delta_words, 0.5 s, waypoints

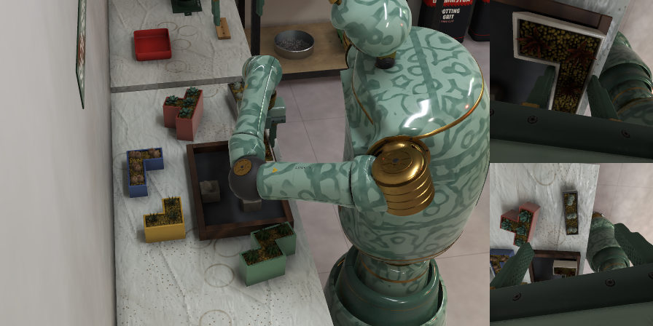R -15 910 1611, 0 100 1, 90 0 43, 110. L 41 1110 1339, 0 100 0, 99 0 15, 44. Base. Camera 1191, 0 66 75, 100 0 0

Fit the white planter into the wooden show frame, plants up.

R right 0 L left 1 down 2 tipaway 0 close 13 B500500500
